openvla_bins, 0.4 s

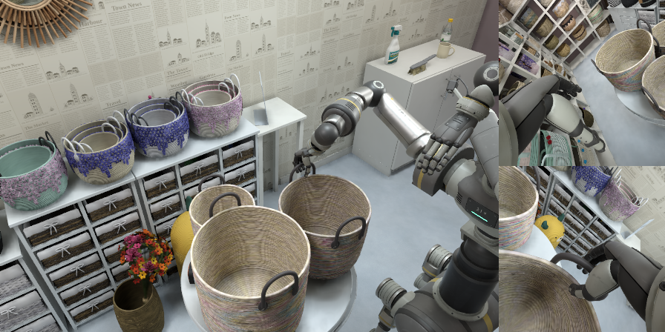R 188 23 1349, 5 88 48, -53 -38 76, 28, tips 13 21 104, 18 61 105, 3 61 105, -10 60 102, -24 62 91. L 429 -16 878, 3 79 62, 84 -36 41, 81, tips 13 10 103, 18 -89 104, 3 -89 105, -11 -90 102, -24 -88 86. Camera 1935, -3 -79 -61

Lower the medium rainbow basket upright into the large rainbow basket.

129 140 138 128 128 128 17 129 143 123 128 119 126 128 122 127 128 125 128 129 124 128 128 128 128 128 128 128 255 128 128 128 128 128 128 128 128 128 128 128 128 128 128 128
